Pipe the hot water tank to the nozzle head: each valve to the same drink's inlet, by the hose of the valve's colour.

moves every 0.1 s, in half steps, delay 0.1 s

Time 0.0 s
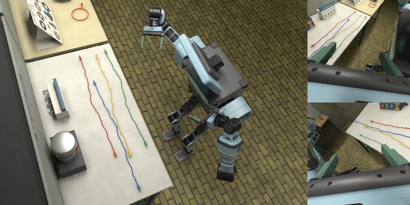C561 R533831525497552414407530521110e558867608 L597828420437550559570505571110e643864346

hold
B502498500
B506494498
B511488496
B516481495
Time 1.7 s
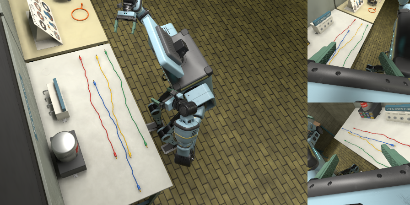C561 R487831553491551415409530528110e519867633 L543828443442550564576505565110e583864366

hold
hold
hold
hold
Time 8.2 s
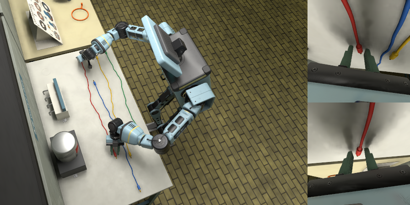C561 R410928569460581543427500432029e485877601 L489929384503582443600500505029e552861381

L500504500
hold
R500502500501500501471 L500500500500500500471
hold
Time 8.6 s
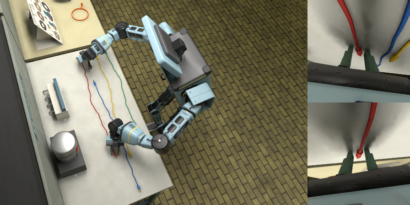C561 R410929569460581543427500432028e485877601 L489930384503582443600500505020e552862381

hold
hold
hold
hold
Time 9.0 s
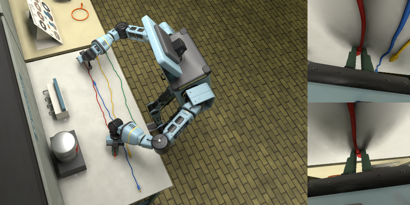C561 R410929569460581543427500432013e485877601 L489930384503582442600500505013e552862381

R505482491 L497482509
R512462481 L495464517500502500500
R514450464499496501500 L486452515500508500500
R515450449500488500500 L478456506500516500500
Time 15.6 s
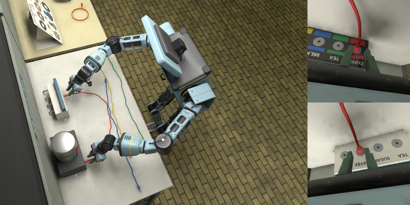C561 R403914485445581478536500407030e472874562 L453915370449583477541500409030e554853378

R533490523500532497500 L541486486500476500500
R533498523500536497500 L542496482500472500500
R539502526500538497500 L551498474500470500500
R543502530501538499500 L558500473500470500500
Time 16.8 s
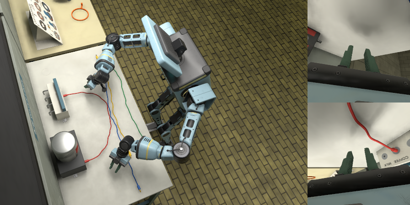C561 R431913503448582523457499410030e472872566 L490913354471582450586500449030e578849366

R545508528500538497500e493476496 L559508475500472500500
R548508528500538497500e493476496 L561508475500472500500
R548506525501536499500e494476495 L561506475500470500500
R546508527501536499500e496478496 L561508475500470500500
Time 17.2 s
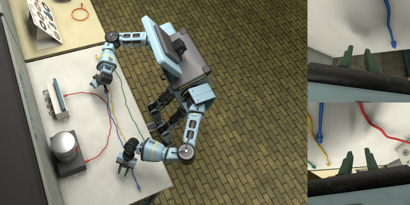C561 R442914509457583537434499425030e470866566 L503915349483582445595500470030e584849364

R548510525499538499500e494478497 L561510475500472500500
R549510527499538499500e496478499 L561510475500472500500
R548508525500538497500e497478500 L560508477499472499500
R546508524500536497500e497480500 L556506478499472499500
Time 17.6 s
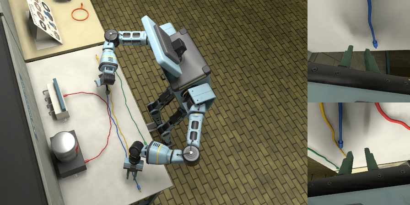C561 R452916514469583547416499446030e469862566 L517916343495581442600500491030e592850362

R545510523500534497500e497488503 L550510481500476500500
R535506519499526499500e499492504 L539506485500482500500
R524504512500518500500e500492503 L525502491500488500500
R513504507501510499500 L513502495500494500500
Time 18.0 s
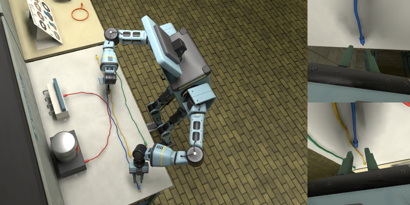C561 R461918519481583552406499466030e469858566 L527918340504581442600500508030e597850362

hold
L500502500
hold
R500500500500502500497
R497506503500506500500 L500504497
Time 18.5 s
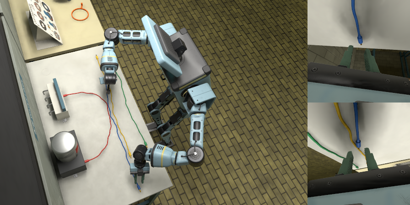C561 R462918519483583553405500469030e469858566 L528918339505581442600500509030e598850362

R496512507499510499497e499492504 L500508494
R495516512499516499500e497484503 L501514493
R492518512499520501500e497486500 L501516493
R495520509499516501500e498490496 L501518490
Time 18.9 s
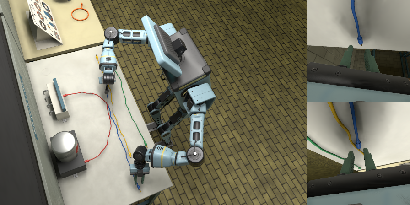C561 R461921521488583554402500478024e469856566 L528920338505581442600500509030e597851362

R496520504500508500500e500494497 L501520487
R497522503e500498494 L501520490
R499524501e500498494 L501520493
R490512499e498492493 L500516494
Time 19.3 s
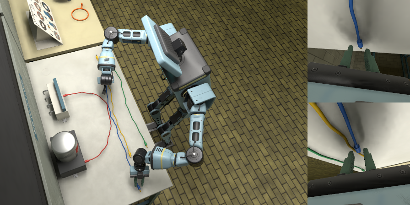C561 R460925522491583555401500484024e468855566 L528924336505581442600500509030e597852362

R483502498e498488490 L501512496
R483502498e498486490 L501512496
R484500496e500486492 L500510497
R491502497 L500514500
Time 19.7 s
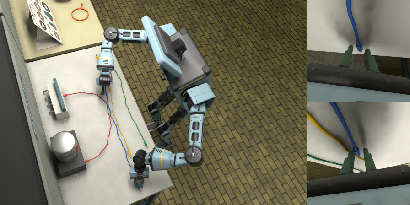C561 R457927522491583555401500484024e468853564 L528927335505581442600500509030e596853362

R497502500 L500512500
R501510501 L500512500
R500510500 L500508500
R500508500
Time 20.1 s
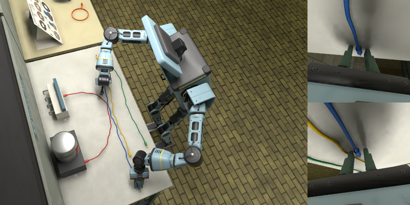C561 R456928522491583555401500484024e468852563 L528930335505581442600500509030e596854362

L500502500
hold
R500500500500502500476 L500502500500500500470
hold
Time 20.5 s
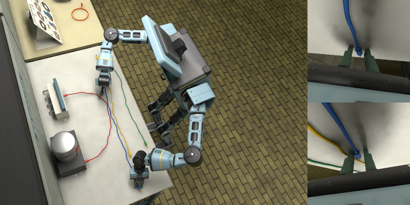C561 R456929522491583555401500484024e468853563 L528930335505581442600500509030e595854362

R499500499500500500500
hold
hold
R500500500
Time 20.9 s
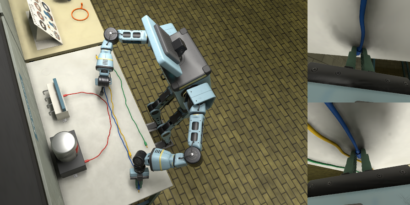C561 R456929522491583555401500484013e468853563 L529930335505581442600500509013e596854362

hold
hold
R501482490 L499490507
R499462480500498500500 L498476514
R488450472500492500500 L491460524
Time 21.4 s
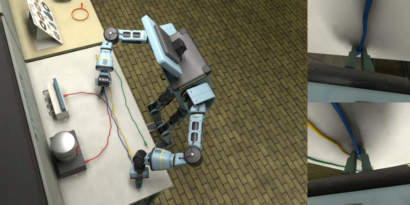C561 R456925520491583554401500484013e468851562 L528928336505581442600500509013e596854362

R476452473500486500500e499460477 L484452535501502499500
R472466480500476500500e499454480 L474460536501510499500
R473482488500466500500e501466493 L464474535500518500500e483486501
R470490491500462500500 L455484537500524500500
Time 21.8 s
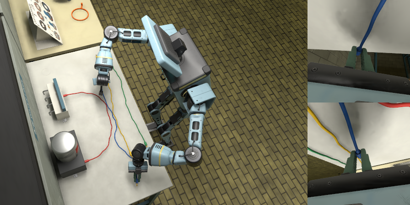C561 R451918515484583553405500470013e468844558 L524920343503582442600499504013e595851362

R466488490499462501500 L443484540500526500500
R464492491500462500500 L439490545500528500500
R460492490500462500500 L438488546500528500500
R461492489500462500500 L438490546501528501500
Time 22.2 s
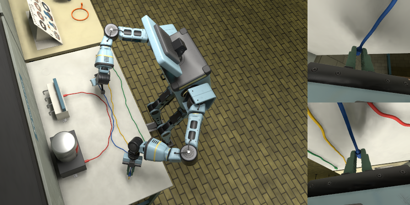C561 R442915513468583545419500441013e468841560 L510917354489581443598499481013e586850363

R461492489499464501500e501498517 L438492546501528501500
R461494489499464501500 L438492546500530500500
R463496490500462500500 L438492546499530501500
R463496487500462500500 L439496547499528501500
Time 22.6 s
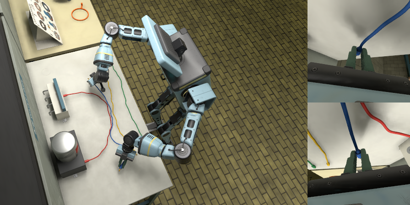C561 R435914511458584535436500423013e468840563 L498915363478582446592500462013e580849365

R463496487499462501500 L439498547500528500500
R464498488499462501500 L439498547500528500500e458494516
R464500488500462500500 L438498549501528501500
R463500487500464500500 L438500549501528501500
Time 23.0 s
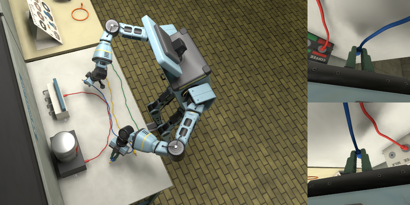C561 R426914508449584519465500406013e469839568 L483915375466581453581500441013e569849369

R463500487499464501500 L439502547500528500500
R466504487499462501500 L439504547500528500500
R466506487500462500500 L439506550500528500500
R466506487500462500500 L439506550500528500500
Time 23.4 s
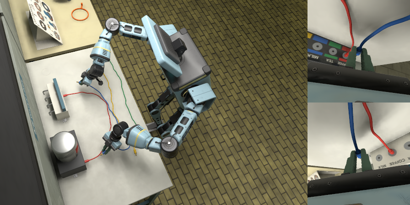C561 R419914505445584506489500401013e469839571 L471915384458582461568500427013e562850373

R466506487500464500500 L439506547500528500500
R469506490499464501500 L442506544501528501500
R473506488499462501500 L448506541501528501500
R476504488500462500500 L457506531499524501500
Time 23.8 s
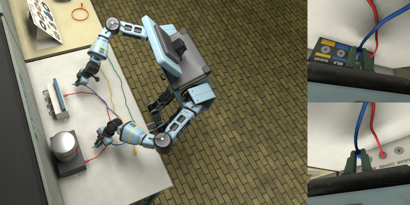C561 R411916502446584488521500402013e469841575 L456917395449582472548500413013e552852380

R476506488500466500500 L464508521499518501500
R466510487499474501500 L461514510500510500500
R457516484499486501500 L456516506
R456520483500494500500 L462516500
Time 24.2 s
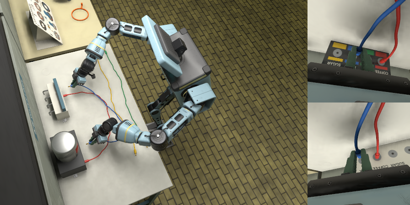C561 R403918499450584478540499408013e469844573 L447920398447581476541500409013e546854385

R461518486 L473514494
R478510491 L487508493
hold
hold
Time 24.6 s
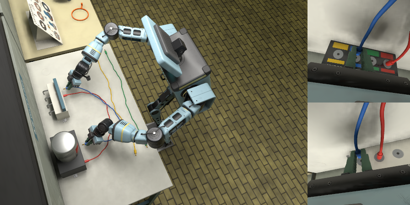C561 R398921497450584477541499409013e468847568 L443922397447581476541500409013e543855388

hold
R491498497 L493498496503502497500
R486496495501500499500 L487496493
R486498495 L486496495
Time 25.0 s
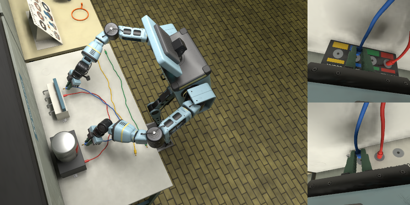C561 R397920497450584478540499409013e468847567 L443921397448582477540500408013e543855388

R486498495 L486498495501500499500
R486498495500502500500 L486500495
R484500493 L484500493
R483502492 L483500492
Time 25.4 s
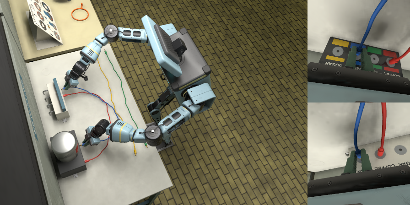C561 R394920495451584478540500408013e468848563 L439921395448583478540501408013e540856392

R477502492 L478500491
R471502490 L474502490
R469502490 L470502488
R461500486 L464502486
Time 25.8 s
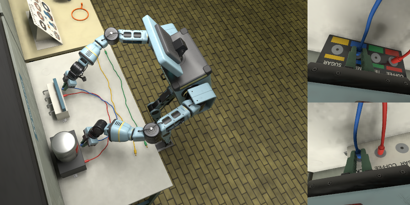C561 R392920494452585479540500408013e468850560 L437921394450584478540500408013e538857395

R457502484 L461502483
R461502486 L463502484
R464502488497500509500 L470502488
R479502494 L483500492
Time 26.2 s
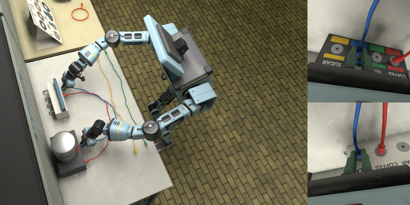C561 R391920494454586480540500409013e468852555 L436921394451585478540500409013e535858398

R492502500 L496500499
R497502503e498484520 L501500501
R500502503 L503500503e507490490
R500502503 L503498503499500501500e501492496
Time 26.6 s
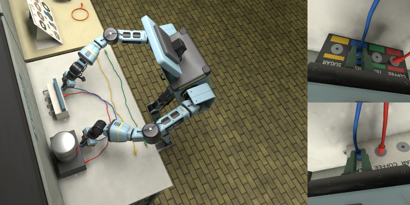C561 R390920494451585478540500409013e468849559 L436921394449583478540500408013e537857394

hold
hold
hold
R500502503500502500517 L504498501500500500517
hold
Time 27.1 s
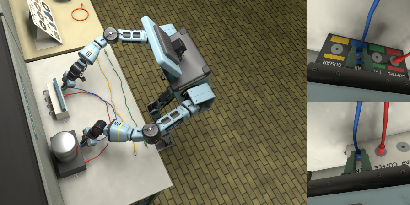C561 R390920494451584478540500409013e468849560 L436921394449583478540500408013e538856394

R501502501500500500500
hold
R506490503 L504492501
R519472509 L516476507
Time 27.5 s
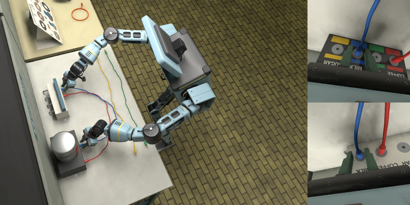C561 R391920494451584478540500408030e468848561 L436921394449583478540500408030e538855393

R531460523500504500500 L534464510500498500500
R540462540500510500500 L553462511500494500500
R541472552500520500500 L562470506500484500500
R542486561500530500500 L565484501499472499500
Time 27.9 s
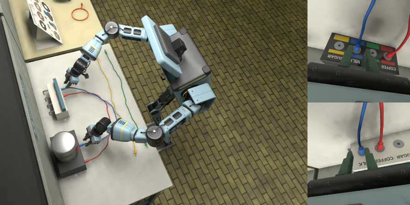C561 R397913499449584480537500407030e468842569 L443914396449583477542500409030e543851387

R542498569501536499500 L569498499499466499500
R544502574501538499500 L575500499500464500500
R545504575500538500500e514488549 L581500499501464499500
R545504578500538500500e516488548 L582502497501464499500
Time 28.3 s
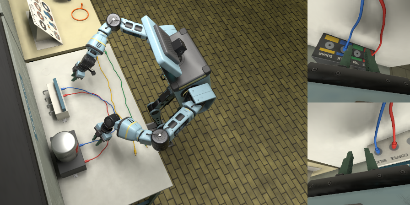C561 R407912516445584496508501400030e472838584 L461912396457582464565500424030e551847380

R545506578500538500500 L582504497500464500500
R546508576500538500500 L582508500500464497500
R546508576500538500500 L582508500500466497500
R545510578501538499500 L582510500501466499500
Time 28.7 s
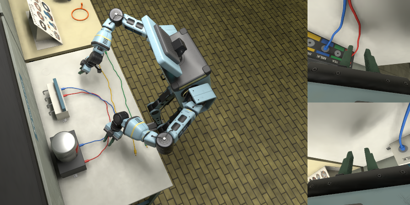C561 R418913533446583511480500402030e476838594 L479913396468583454583500444030e557848376

R546510576501538499500 L582510500500464500500
R548510575500538500500 L582510500499464499500
R546512576500538500500 L582510500500464497500
R546512576500538500500 L582512500501464499500
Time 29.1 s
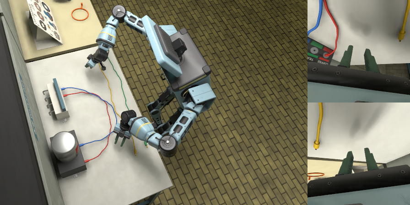C561 R428915550451583526452500412030e481840604 L498915396482583447595500468030e562850373

R548512575501536501500 L581512501500464500500
R546512573503536500500 L578512502500466500500e519508491
R540512562501532499500 L567510502500472497500e517500491
R531508546500524500500 L548508501500478497500e507488496
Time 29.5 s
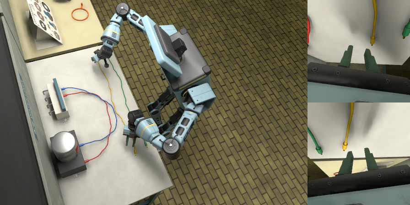C561 R437917565458582538432500426030e485842611 L513917396494583444600501491030e566852371

R518506528500514500500 L530506500500486500500e501486499
R506502511
hold
hold
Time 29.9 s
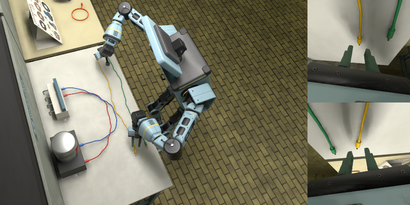C561 R442918572463583543424500435030e488844615 L521918396501583444600500502030e567850370

hold
R493516507500502500500 L500518492
R488532513 L501536482
R489538512 L501544479501500499500
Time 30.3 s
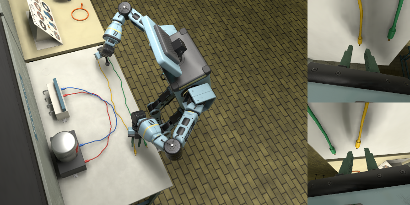C561 R441920573464583543423500436030e488845614 L521921395501583444600500502030e568852370

R490534507 L501540482
R493530504 L500536489
R497526503 L498530496
R500516500 L500516500
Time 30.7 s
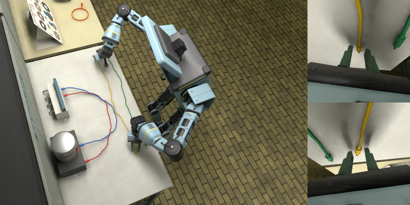C561 R439928574464582543423500436030e487847613 L521929392501583444600499502030e568855370

hold
R500502500500500500500 L500502500
R500502500500500500470 L500502500500500500470
hold
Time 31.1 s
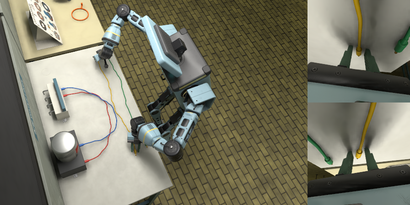C561 R439929574463582543424500436030e487847613 L521930392501583444600500502030e568855370

hold
hold
hold
hold
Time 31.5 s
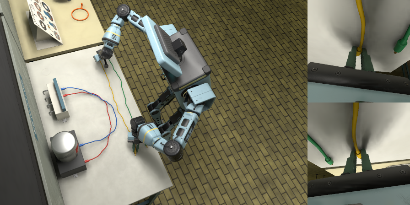C561 R439929574463582544424500436013e487847613 L521930392501583444600499502013e568855370

R504484493 L499486507
R509466481 L495468517500502500500
R510452463500496500500 L481452526500504500500
R505450447500490500500 L469448531500508500500
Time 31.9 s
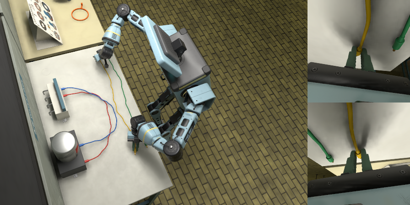C561 R440925572463582543424500435013e487846613 L520927393501583444600500501013e568854370

R492462435500480500500 L457460523500518500500
R483478427501470499500 L447476516500528500500
R476486417500466500500 L438486513500532500500
R473486412500464500500 L430486514500532500500e471480517
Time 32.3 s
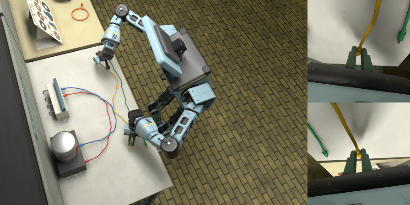C561 R439917559458582538434500425013e482843607 L511918399494583445599499488013e562850373

R473488409500464500500 L424486514501534501500
R473490409499464501500e474486446 L424488514501534501500
R473492409499464501500 L426490515500534503500
R473492409500464500500 L426492515499534501500
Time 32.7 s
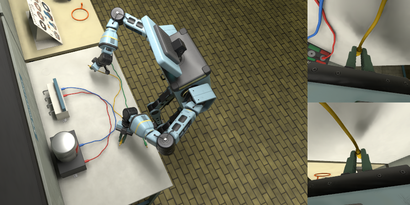C561 R432914536448582523460500409013e475840592 L493915402478583449592500460013e555846377

R476496409499464499500 L426496515500532500500
R474498407499464499500 L424498517501532501500
R474500407500464500500 L424500517501534501500
R476502409499466501500 L426502515500534500500
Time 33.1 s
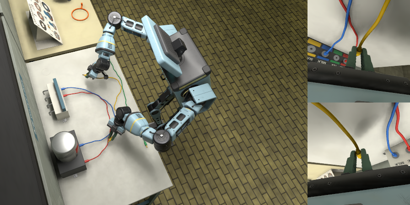C561 R427913518445583510483500402013e472840584 L478915405467583455581500441013e550846380

R476504409499466501500 L426504515500534500500
R477506407499464501500e489502438 L426506518500534503500
R477508407500464500500 L427506517500534503500
R477506410500464500500 L430506517500532500500
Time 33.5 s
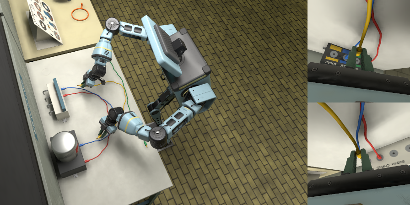C561 R422915498444583495509500400013e469841571 L462916409457583465563500422013e545847385

R479508423497466500500 L441506513500532500500
R478508438499468501500 L452510510501530501500
R474512449499478501500 L452514502501518501500
R467516453 L447516495
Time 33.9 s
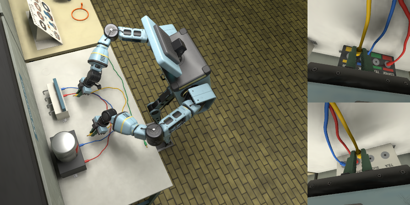C561 R416917479448583480537500407013e468844558 L447918412449583477541500409013e540850391

R465518464500498500500 L453518492
R468516478 L464516491
R481510491 L483508495
L496504499
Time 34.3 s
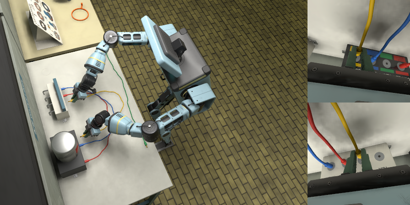C561 R409920472449583478539500408013e468848550 L438921410449583478540500408013e535854397

hold
hold
R496498499501500499500 L497498497
R491496497501500496500 L491496495
